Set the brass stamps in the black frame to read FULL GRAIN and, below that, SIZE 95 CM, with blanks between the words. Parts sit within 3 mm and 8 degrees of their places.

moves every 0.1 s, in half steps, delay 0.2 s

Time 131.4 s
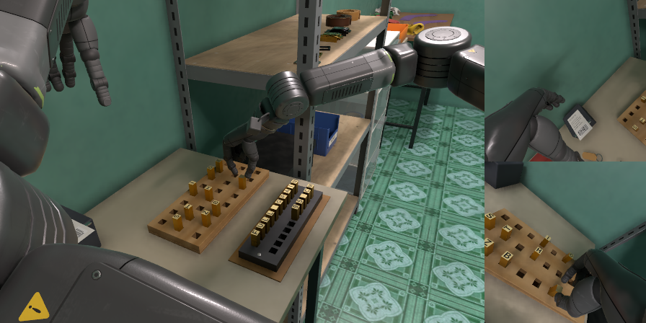C531 R494610422500600500414500550009t515530624i515564626m506544574r490540566l479539559e593549421 L443538368500600500573500432096t515512623i521394624m504394625r487393622l472396602e461532284

R501504498t500499500
R501502498t500504499i500495498m500500499
Rt501509497i501492496m500500497r500500498l500501498
R502490499t502513496i502490496r500500497l501500497
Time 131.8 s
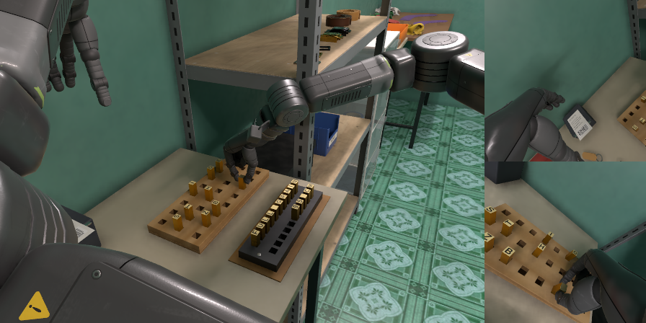C531 R494614422500600500414500550003t515533625i516558626m506544574r490540566l479539559e593550421 L443539368500600500573500432096t515512623i521394624m504394625r487393622l472396602e461532284

R501476498m500500497r500500497l501500497
R501456498t501511497m500500497r500500497l501500497
R503442495t501510497i502489496m500500497r500500497
R509438487i501489496m500500497r500500497l500500498e508466498
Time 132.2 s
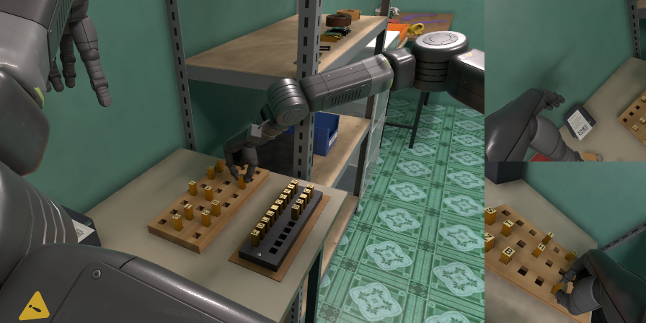C531 R494613422500600500414500550002t515534624i516557625m506544571r490540563l479539557e593550421 L443539368500600500573500432096t515512623i521394624m504394625r487393622l472396602e461532284

R519446473m500500497r500500497l500500498
R533462457500502500500
R543478441m500500497r500501498l500501498
R552488428502502499500
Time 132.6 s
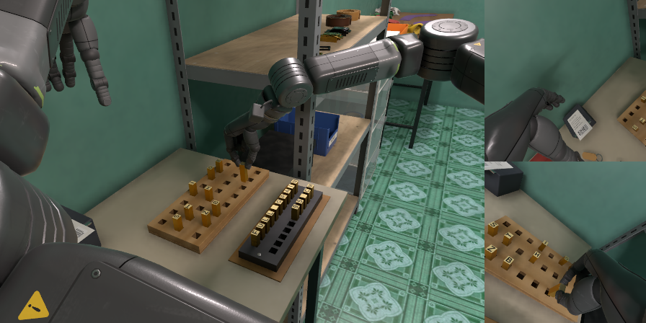C531 R496602419500600500414500550002t515534624i516557625m507544567r490540560l479539554e595544421 L443538368500600500573500432096t515512623i521394624m504394625r487393622l472396602e461532284

R556494423m500500497r500501498
R558496420501502502500e525488501
R556498423m500501498r499501499l500501499
R553498426500502500500
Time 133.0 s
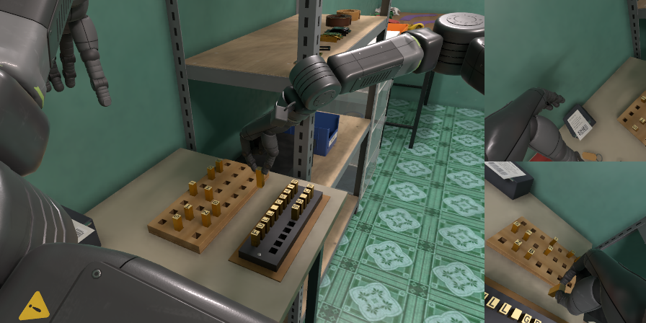C531 R506599406500600501414499551002t515534624i516557625m507544564r490541557l479540552e601542421 L443539368500600500573500432096t515512623i521394624m504394625r487393622l472396602e461532284

R546500436
R534506452r500502499l500501500
R522516468
R512530484
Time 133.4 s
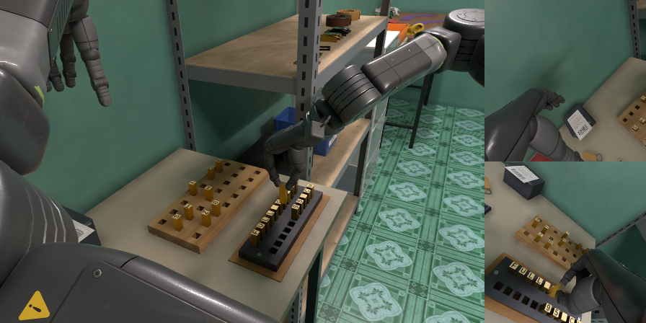C531 R516599392499600501415498553002t515534624i516557625m507545562r490542556l478541551e604541421 L443539368500600500573500432096t515512623i521394624m504394625r487393622l472396602e461532284

R504536493
R501534498e492516502
R500526500e494510502
R502512499e498506501
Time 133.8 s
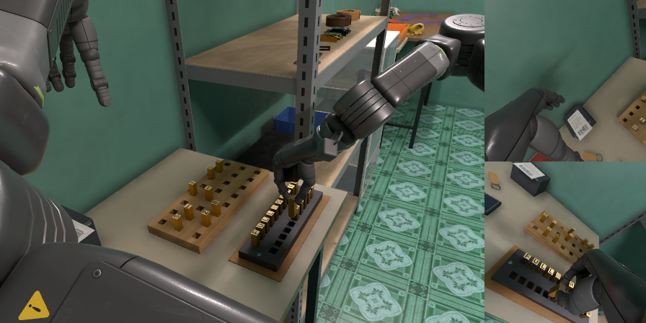C531 R519604388499600501415499553002t515534624i516557625m507545562r490543556l478542551e604544422 L443539368500600500573500432096t515512623i521394624m504394625r487393622l472396602e461532284

R501502498e498502499
hold
hold
hold
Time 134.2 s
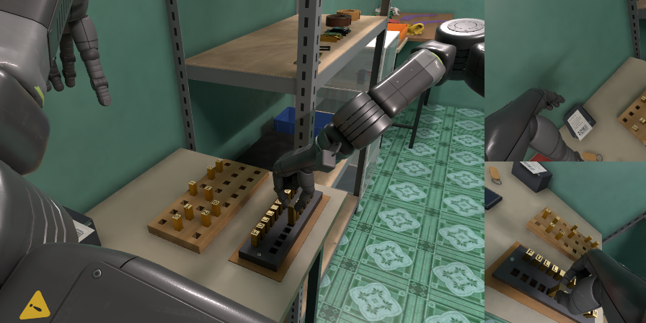C531 R519608388499600501415499552002t515534624i516557625m507545562r490543556l478542551e603545422 L443538368500600500573500432096t515512623i521394624m504394625r487393622l472396602e461532284

R500494500499500502500
R502492499495500506500
R502494499
R502502499
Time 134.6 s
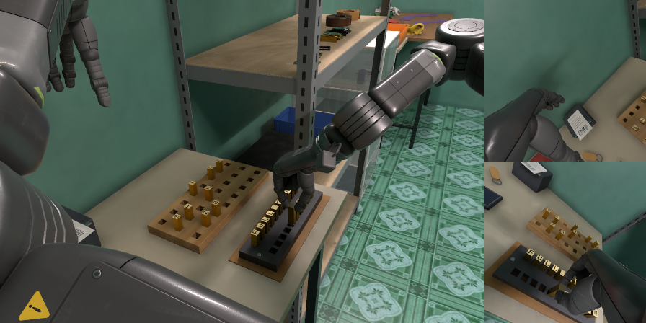C531 R519608388499600501415499552002t515534624i516557625m507545562r490543556l478542551e603545422 L442539368500600500573500432096t515512623i521394624m504394625r487393622l472396602e461532284

R502510499
R501514498
R501510498501500502500
hold
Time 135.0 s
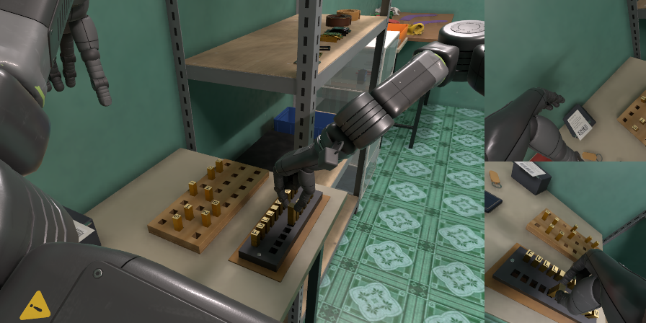C531 R519609388497600499415498552002t515534624i516557625m507545562r490543556l478542551e605546422 L443539368500600500573500432096t515512623i521394624m504394625r487393622l472396602e461532284

hold
hold
R502506499
R502514499
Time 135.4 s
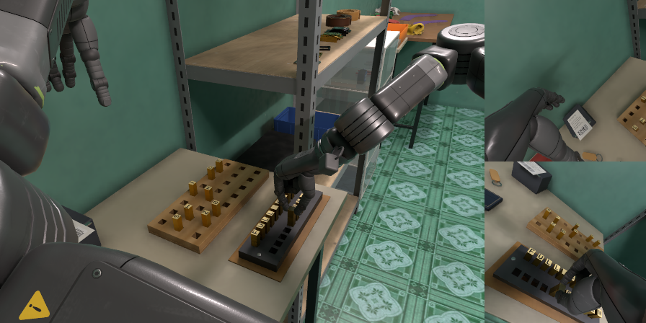C531 R519610388496600499415497553002t515534624i516557625m507545562r490543556l478542551e605548422 L443539368500600500573500432096t515512623i521394624m504394625r487393622l472396602e461532284

R502514499
R499508498t500508498i501492498
Rt500503499i500497499
R501498498t500499500i500501500
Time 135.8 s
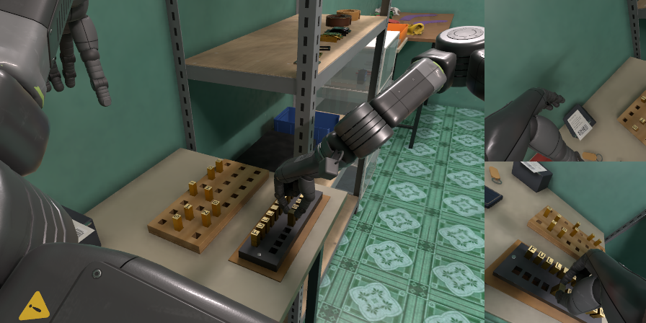C531 R519613388496600499415497553002t515534624i516557625m507545562r490543556l478542551e605549423 L443539368500600500573500432096t515512623i521394624m504394625r487393622l472396602e461532284

R501494498t500499500
R502490499t501498500i500502500
R502476499t501498500i500502500
R500460500t500497500i499503500
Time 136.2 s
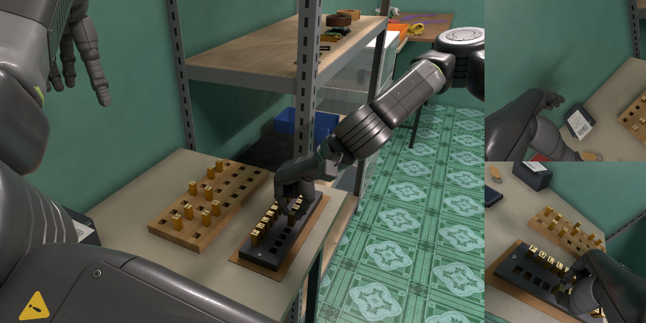C531 R519613388496600499415497553004t515533624i516559626m507545562r490543556l478542551e605549423 L443539368500600500573500432096t515512623i521394624m504394625r487393622l472396602e461532284

R493458511t499499500i499504500m500499503r500498502l500499502e503472497
R480468525t500499500m500499504r500499504l500499503
R467488545499498498500m500499508r500497504l501498505
R456502561r500499505l501499503
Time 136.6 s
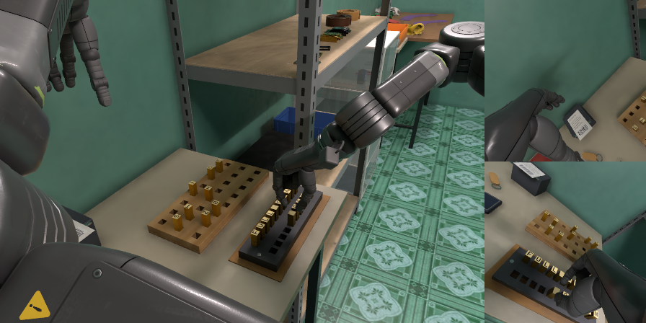C531 R519608388496600499415497552008t515530624i515561626m507545563r490543556l478542551e605546422 L443539368500600500573500432096t515512623i521394624m504394625r487393622l472396602e461532284

R447506574501500498500r500500504l501498503
R440502580m499500502r500500504l501499503e472500498
R438498581502500499500m499500502r500500502e465498496
R439496583502498499500m500500502r500500502l500500502e463498494
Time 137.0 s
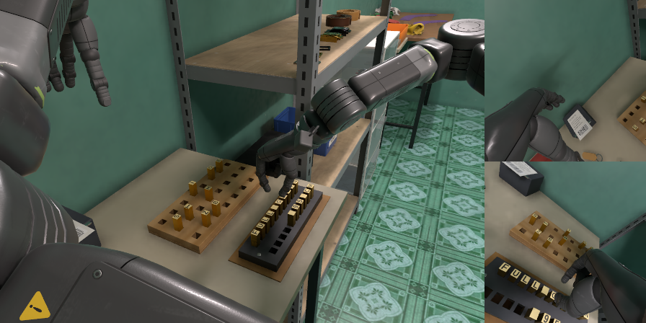C531 R510607400498600499414499552009t515530624i515564626m507544571r490541562l478540556e603546422 L443539368500600500573500432096t515512623i521394624m504394625r487393622l472396602e461532284

R439496583m500500502r500500502
R439496583m500500502
R441498582500500500500
R441500582
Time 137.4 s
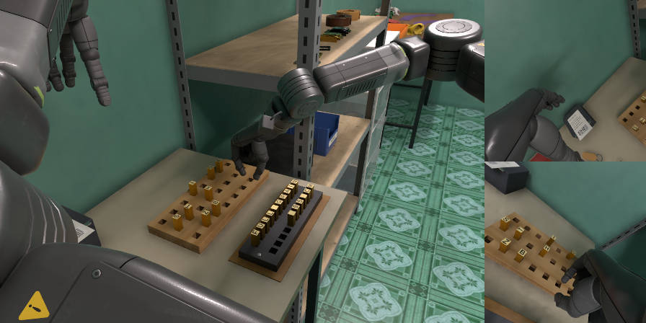C531 R497606417499600499414499551009t515530624i515564626m506543573r490541565l479539559e596545421 L443538368500600500573500432096t515512623i521394624m504394625r487393622l472396602e461532284

R444498573502500499500
R452500562e438510481
R466502546502498499500e451510483
R478506532
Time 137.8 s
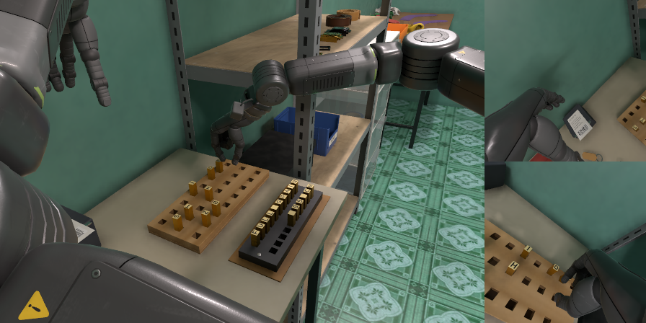C531 R486607432500600499414500551009t515530624i515564626m506543574r490540566l478539559e585549418 L443539368500600500573500432096t515512623i521394624m504394625r487393622l472396602e461532284

R490506515
hold
hold
R503498497
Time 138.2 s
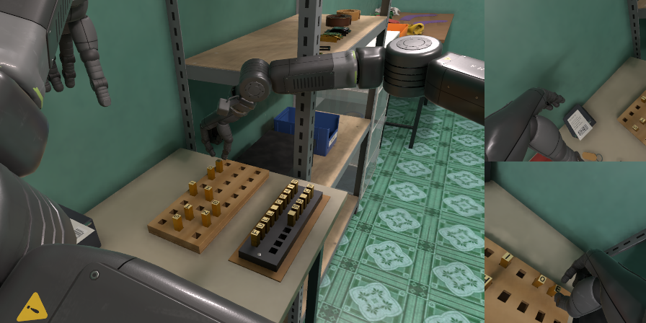C531 R479608441500600499413501550009t515530624i515564626m506543574r490540566l478539559e578551416 L443539368500600500573500432096t515512623i521394624m504394625r487393622l472396602e461532284

hold
R501506498
R502522499
R502530499t500504500i501494500
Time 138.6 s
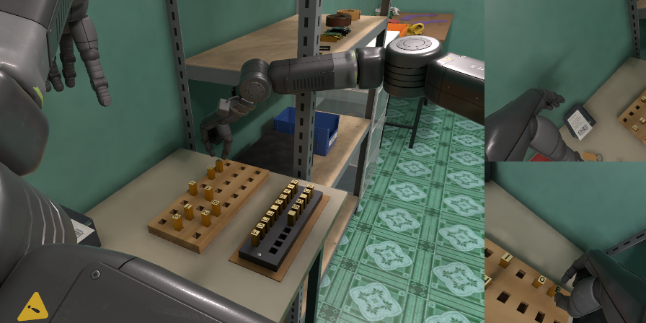C531 R479608441500600500413500550009t515530624i515564626m506543574r490540566l478539559e578551416 L443539368500600500573500432096t515512623i521394624m504394625r487393622l472396602e461532284

R502526499
R501514498t500504500i501494500
R501508498t500504500i501494500
R501504498t500501500i500497499
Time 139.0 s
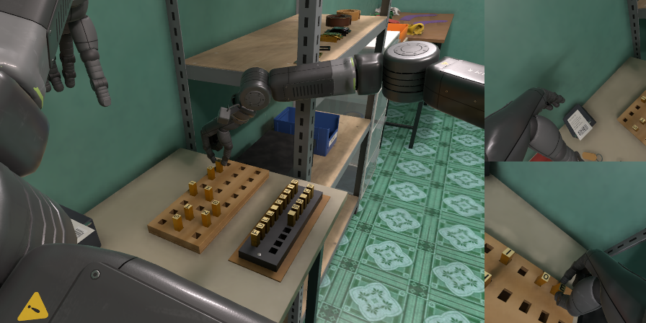C531 R479613441500600500414500550004t515532624i516560626m506543574r490540566l478539559e578553416 L443539368500600500573500432096t515512623i521394624m504394625r487393622l472396602e461532284

Rt500506498i501493497m500500498r500500498l501500499
R501496498t501510496i502490495m500500497r500500497l501500497
R501484498t501511496i502490496m500500497r500500497
R501466498t501511497i501489497m500500497r500500497l501500497
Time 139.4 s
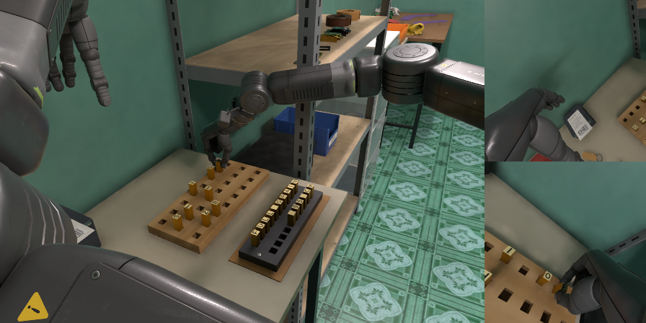C531 R479614441500600500414500550003t515533624i516557626m506543574r490540566l479539559e578554416 L443539368500600500573500432096t515512623i521394624m504394625r487393622l472396602e461532284

R502446499m500500497r500500497
R508438491m500500497r500500497l500500498
R517440478i502489496m500500497r500500497l500500498e514464504
R527454459
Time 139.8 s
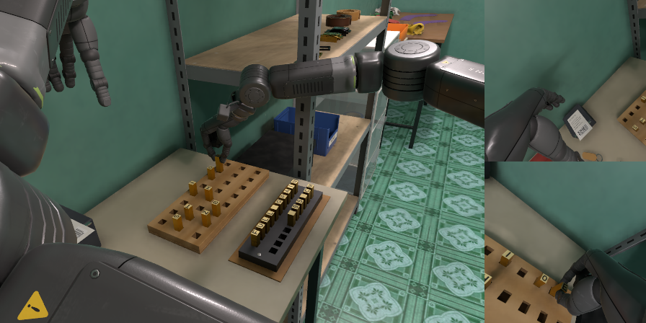C531 R479611441500600500414500550002t515534624i516557626m506544570r490540562l479539556e578552416 L442539368500600500573500432096t515512623i521394624m504394625r487393622l472396602e461532284

R538468439m500500497r500501497l500501498
R548484423500502500500
R554492415m500500497
R558496408500502500500m500501498r499501499l500501499e547480509
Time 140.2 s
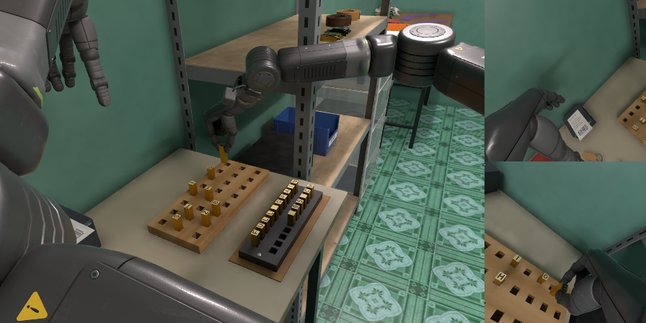C531 R483600436500600500414500550002t515533624i516556626m506544567r490540559l479539553e585545418 L443539368500600500573500432096t515512623i521394624m504394625r487393622l472396602e461532284

R560498407e542480506
R558498408502500499500e535482504
R558498408m500500499r500501499l500501499
R558498406500502500500
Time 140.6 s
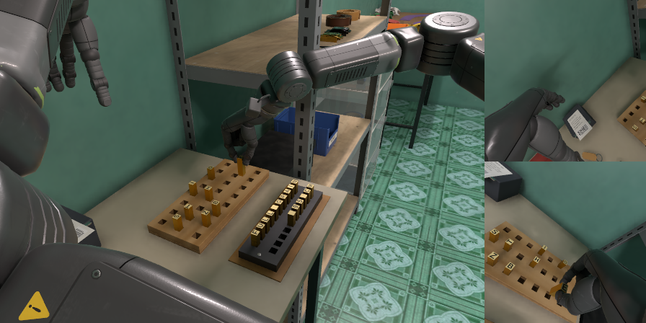C531 R494599419499600501414499551002t515533624i516556626m506544564r490541557l478541552e594541420 L443539368500600500573500432096t515512623i521394624m504394625r487393622l472396602e461532284

R558498408
R555498413e506490498
R551498420e501486498
R541502436
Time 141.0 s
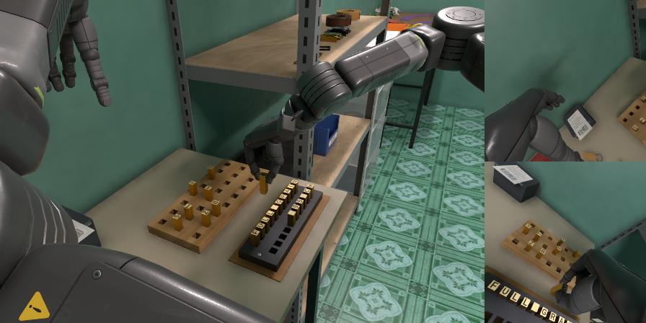C531 R506599400499600501415498552002t515533624i516556626m506545563r490542556l478542551e599540421 L443539368500600500573500432096t515512623i521394624m504394625r487393622l472396602e461532284

R528512454
R515522473
R509534487
R503536497
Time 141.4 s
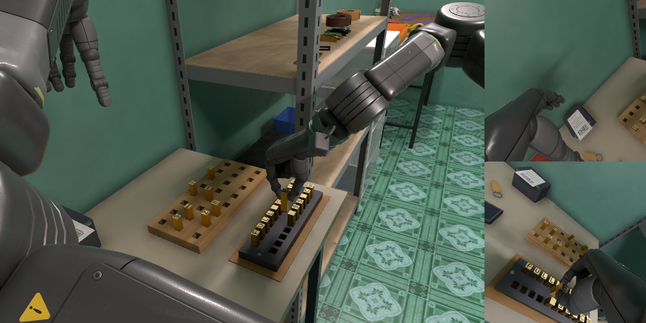C531 R516600385499600501415498552002t515533624i516556626m506545563r490542556l478542551e599538420 L443539368500600500573500432096t515512623i521394624m504394625r487393622l472396602e461532284

R502532499
R499518498
R501508498
hold
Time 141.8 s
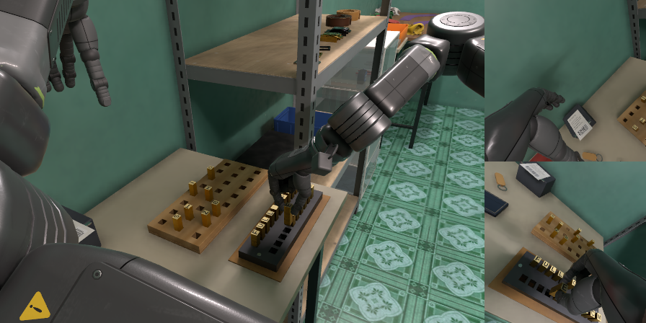C531 R516607384499600501415499552002t515533624i516556626m506545563r490542556l478542551e598543421 L443539368500600500573500432096t515512623i521394624m504394625r487393622l472396602e461532284

Rt502512496i501490496r500501500
hold
hold
R500500500503502503500
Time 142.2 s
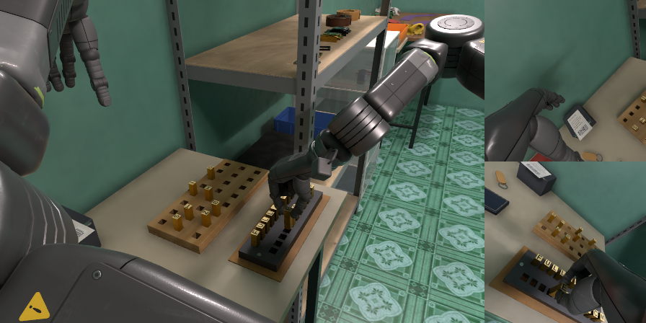C531 R517609383499600501415499552002t515533624i516556625m506545563r490543556l478542551e597543421 L443539368500600500573500432096t515512623i521394624m504394625r487393622l472396602e461532284

R500502500502502506500
R501504498501502504500
R501506498
R501510498
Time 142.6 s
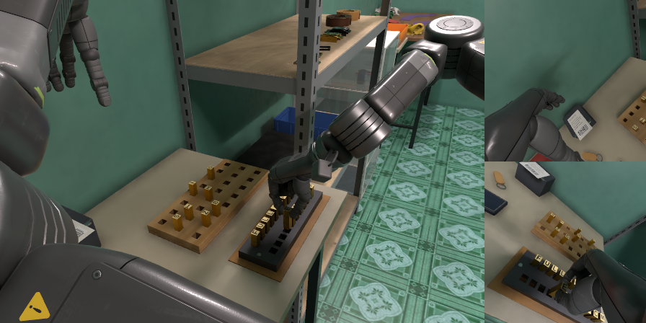C531 R516609384497600502415497553002t516534624i516557625m506545563r490543556l478542551e597544421 L443539368500600500573500432096t515512623i521394624m504394625r487393622l472396602e461532284

R502514499
R502510499
hold
hold
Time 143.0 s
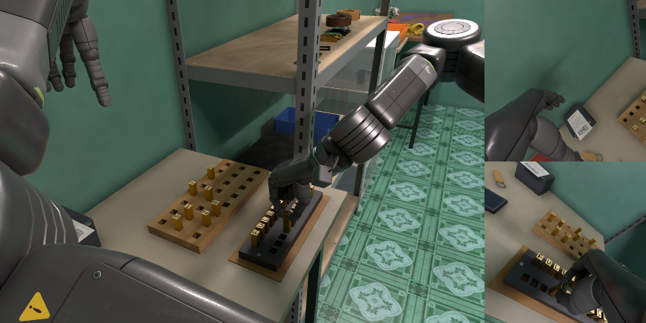C531 R516611384497600502415496553002t516534624i516557625m506545563r490543556l478542551e597546421 L443539368500600500573500432096t515512623i521394624m504394625r487393622l472396602e461532284

hold
R499490498e500490500
R499484498e499484498
R501484498
R502488499
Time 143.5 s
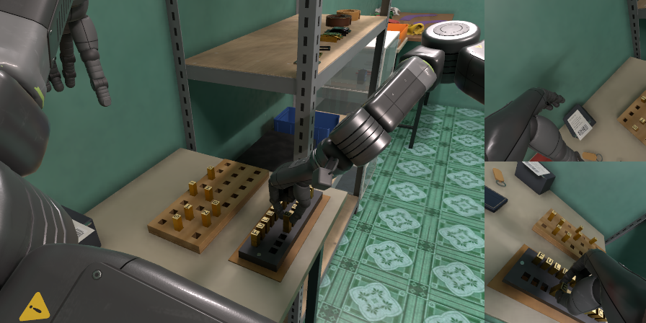C531 R516612384497600502416496553002t516534624i516557625m506545563r490543556l478542551e597546421 L443539368500600500573500432096t515512623i521394624m504394625r487393622l472396602e461532284

R502494499
hold
hold
R501496498501498502500
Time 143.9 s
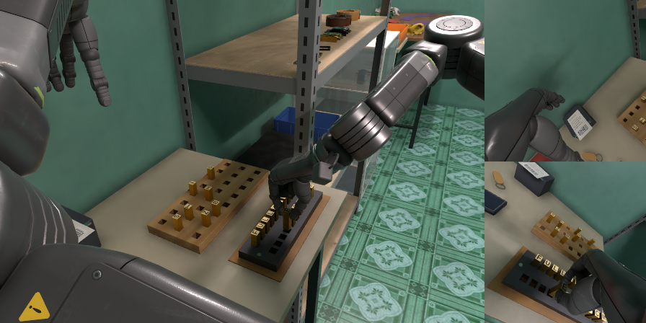C531 R516610384497600502415496553002t516534624i516557625m506545563r490543556l478542551e597544421 L443539368500600500573500432096t515512623i521394624m504394625r487393622l472396602e461532284

R501496498502496501500
R501504498502496501500
R501512498
R501512498
R502504499
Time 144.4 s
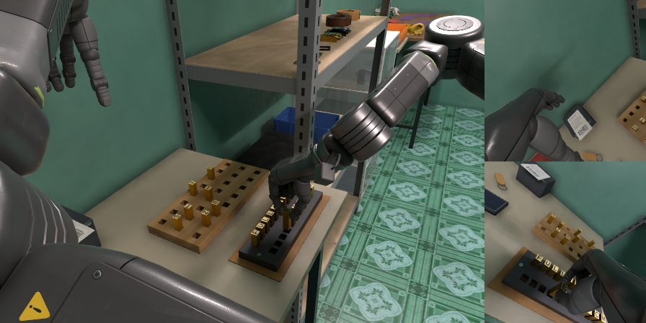C531 R516609384496600503415495552002t516534624i516557625m506545563r490543556l478542551e597544421 L443539368500600500573500432096t515512623i521394624m504394625r487393622l472396602e461532284

hold
hold
hold
R502506499
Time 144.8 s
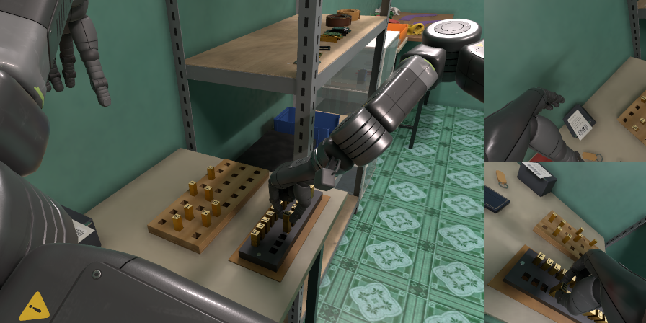C531 R516612384496600503414495551002t516534624i516557625m506545563r490543556l478542551e597545421 L443539368500600500573500432096t515512623i521394624m504394625r487393622l472396602e461532284

R502514499
R502514499
R499508498t501508498i501492498
Rt500503499i500497499
R501498498t500499500i500501500
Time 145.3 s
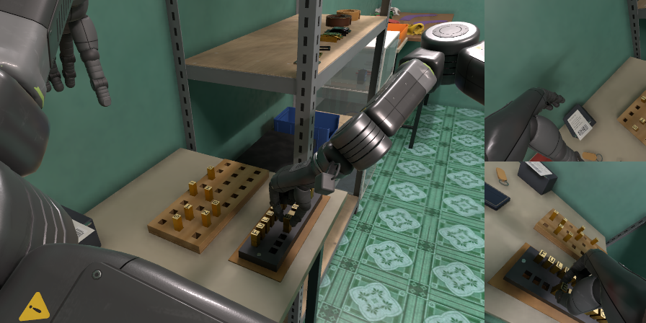C531 R516614384496600503414495551002t516534624i516557625m506545563r490543556l478542551e597547421 L443539368500600500573500432096t515512623i521394624m504394625r487393622l472396602e461532284

R502494499t500499500
R502490499t500498500i500502500
R502474499t500498500
R499460498t500497500i499503500
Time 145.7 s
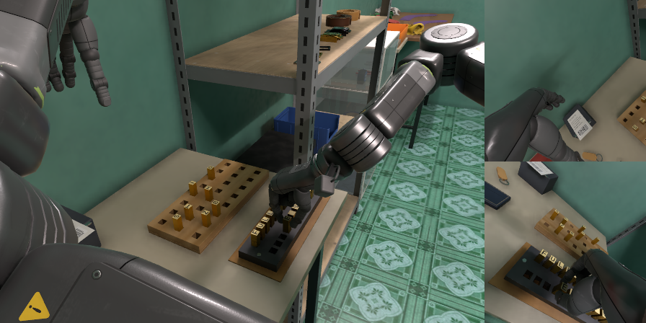C531 R516614384496600503414495551004t515532624i516559626m506545563r490543556l478542551e597547421 L443539368500600500573500432096t515512623i521394624m504394625r487393622l472396602e461532284

R485458500i499504500m500500502r500499502l500499501
R470470503499500498500t500499500m500499505r500498503l500499504e482476495
R448484507m500499504r500497504l500499503e464484492
R433494512498500499500i500501500m500499507r500499506l501499505e450490486
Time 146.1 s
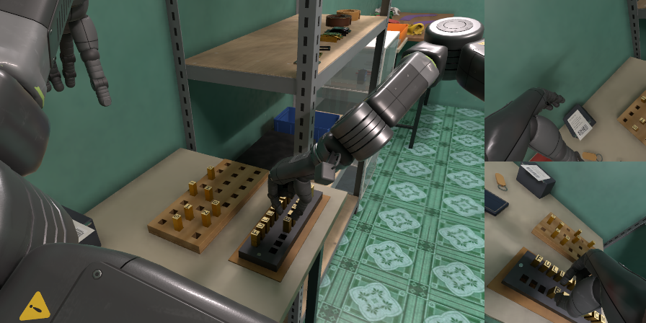C531 R515608384496600503414495552009t515529624i515562626m506545563r490543556l478541551e597544421 L443539368500600500573500432096t515512623i521394624m504394625r487393622l472396602e461532284

R418498512498498499500m500500504r500500504e441500484
R410498514498498499500m500501504r500500502l500500503
R406498513499500498500m500500502r500500502l500500502
R408496515499500498500m500500502r500500502
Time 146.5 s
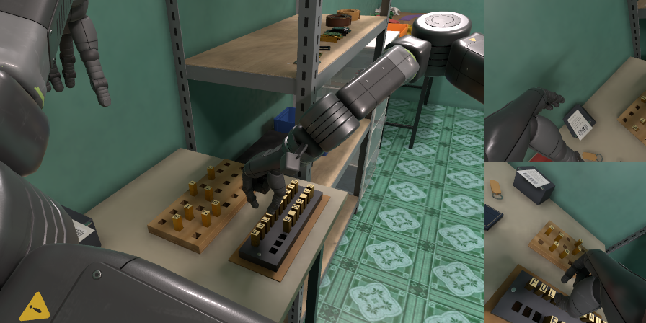C531 R505607385497600502414497551009t515529624i515564626m507543570r490540562l478540556e588542418 L443539368500600500573500432096t515512623i521394624m504394625r487393622l472396602e461532284

R418498512m500500502r500500502
R428498511498500499500r500500502l501500501e448504474
R446502508
R466506506l500499501
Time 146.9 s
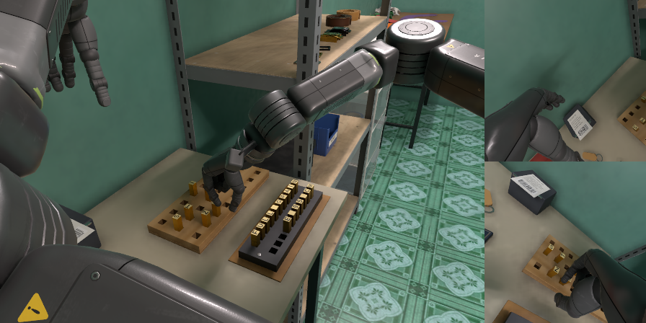C531 R486607388500600501414499551010t515529624i515564626m507543573r490541565l478540558e575544413 L442539368500600500573500432096t515512623i521394624m504394625r487393622l472396602e461532284

R486508502
R496502501
hold
Rl501500500
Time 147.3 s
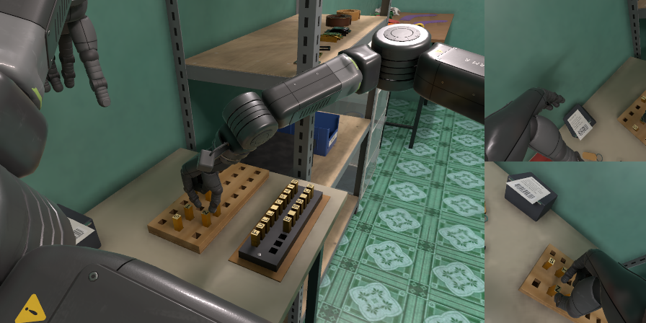C531 R476608390500600500414501551010t515529624i515564626m507544574r490541566l478539560e568545410 L442539367500600500573500432096t515512623i521394624m504394625r487393622l472396602e461532284

hold
hold
hold
R504498501
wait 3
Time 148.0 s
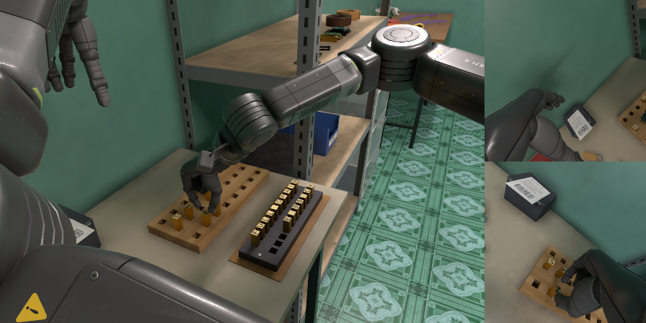C531 R475608390500600500414500551010t515529624i515564626m507544574r490541566l479539560e568545410 L442539368500600500573500432096t515512623i521394624m504394625r487393622l472396602e461532284

R502512501
R502528501t500502500i501496500
R502530501t500504500i501494500
R502522499t500504500i501494500
R501510498t499504500i500494499
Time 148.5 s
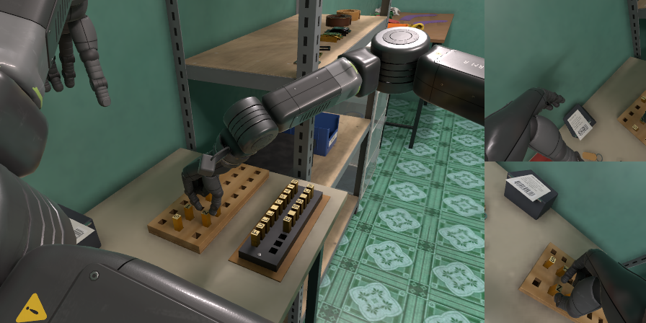C531 R476610390500600500414500551009t515529624i515564626m507544574r490541566l479539560e568546410 L442539368500600500573500432096t515512623i521394624m504394625r487393622l472396602e461532284

R501504498t500504500i500497500
R502502499t500503499i500495498r500500499
Rt501507498i501491497m500500498r500500497l500500498
R504492499t501511496i502488495m500500497
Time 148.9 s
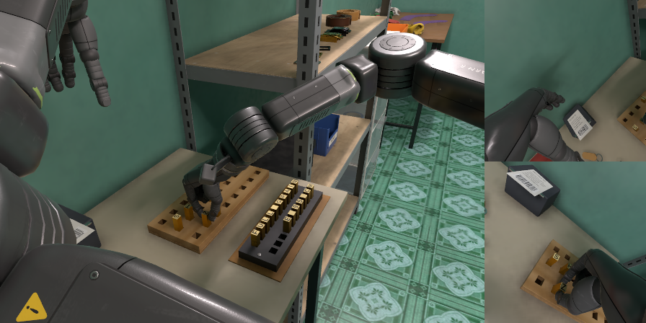C531 R476614390500600500414500551003t515533625i516558626m507544574r490541566l479539560e568548410 L442539368500600500573500432096t515512623i521394624m504394625r487393622l472396602e461532284

R504478499i502489496m500500497r500500497l501500497
R502456499i502488496m500500497r500500497
R504440499m500500497r500500497l501501497e506464498
R519438494m500500497r500500497
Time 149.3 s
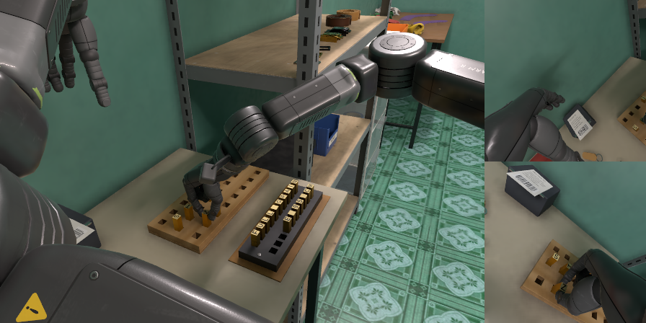C531 R476613390500600500414500551002t515534624i516557625m507544571r490540563l479539557e568548410 L442539368500600500573500432096t515512623i521394624m504394625r487393622l472396602e461532284

R538446489
R565462481t502512497i502489496m500500497r500501497l500500498
R586476474502502499500
R606488471502502501500e566484526
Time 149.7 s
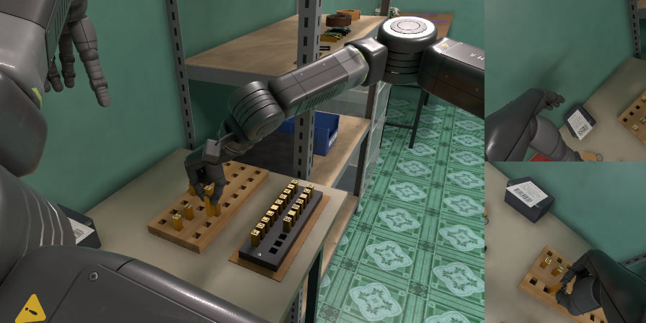C531 R478603389500600500414500551002t515533624i516556625m507544568r490540560l479540555e572541411 L442539367500600500573500432096t515512623i521394624m504394625r487393622l472396602e461532284

R611494467m500500497r499501498l500501498e570486525
R605498469500502500500e562488519
R594500472
R569508480m500501499r500501499l500501499
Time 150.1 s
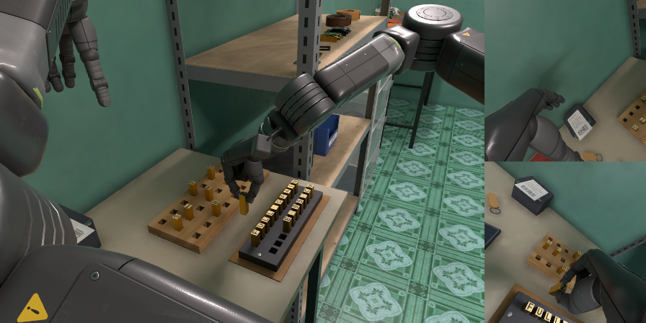C531 R498599384499600501414498552002t515533624i516556625m507544565r490541557l479540552e584537416 L443539368500600500573500432096t515512623i521394624m504394625r487393622l472396602e461532284

R545516484500500500500
R524530491
R510536497
R502534499
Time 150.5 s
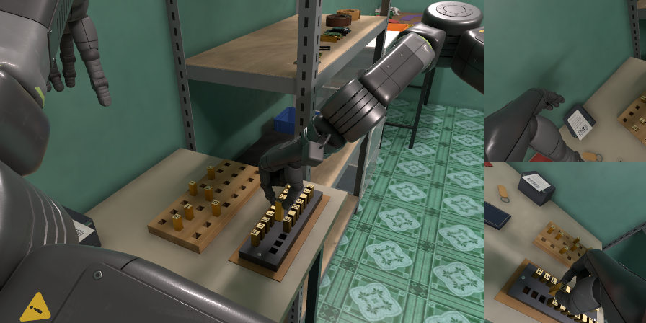C531 R512600380499600501415498552002t515533624i516556625m507545563r490542556l478541551e593538419 L443539368500600500573500432096t515512623i521394624m504394625r487393622l472396602e461532284

R499526498
R501512498
R501504498
hold
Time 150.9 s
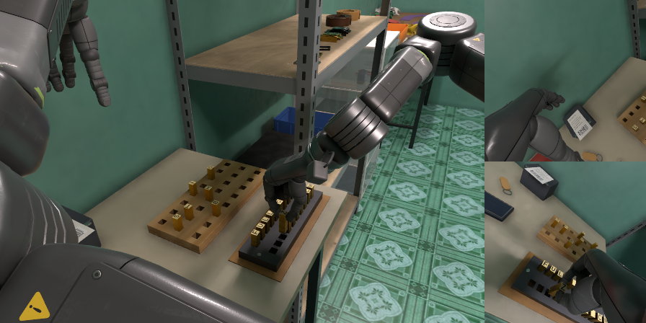C531 R514608379499600501415498552002t515533624i516556625m507545563r490543556l478542551e592542420 L443539368500600500573500432096t515512623i521394624m504394625r487393622l472396602e461532284

hold
hold
R501502502499500498500
R501508504497500497500
R501514502
